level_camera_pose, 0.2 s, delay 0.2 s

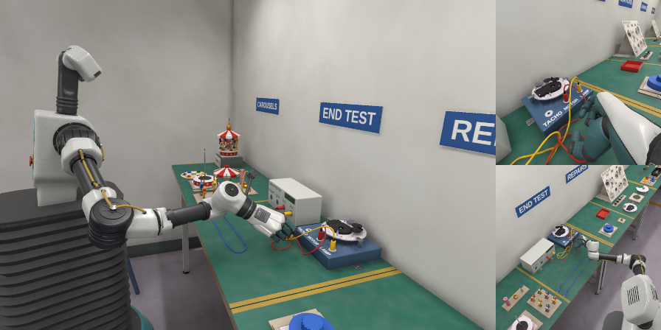R 129 420 824, 53 72 46, 71 -8 -70, 13, tips 17 27 107, 18 66 108, 6 44 74, -10 40 66, -21 39 59. Base. Camera 1281, 1 25 97, 100 -3 0
R532605456553572546571492430013t500500500i500500500m500500500r500500500l500500500 B500500500

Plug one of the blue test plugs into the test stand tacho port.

R520608480531579552588496454013l501501499
